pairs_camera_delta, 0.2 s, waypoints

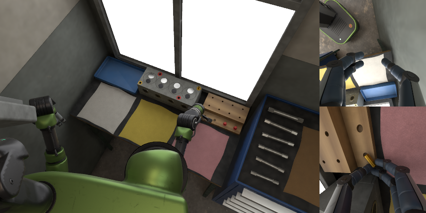R 210 50 1313, 24 19 95, -47 88 -5, 0, tips 0 -9 145, 12 13 147, -12 3 145. L -485 52 1165, 7 44 90, -69 -63 36, 40, tips 0 29 146, 12 -28 147, -12 -28 147. Base. Camera 1247, -7 -44 -90

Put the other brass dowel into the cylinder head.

R: position x=+0 y=-1 z=-2 grip=-1 thumb thumb_x=+0 thumb_y=+4 thumb_z=-2 index index_x=+0 index_y=-6 index_z=-2 middle middle_x=+0 middle_y=-1 middle_z=+0 | L: position x=+0 y=+0 z=+0 grip=-1 thumb thumb_x=+0 thumb_y=+0 thumb_z=+0 index index_x=+0 index_y=+0 index_z=+0 middle middle_x=+0 middle_y=+0 middle_z=+0 | base forward=+0 left=+0 turn_left=+0.0
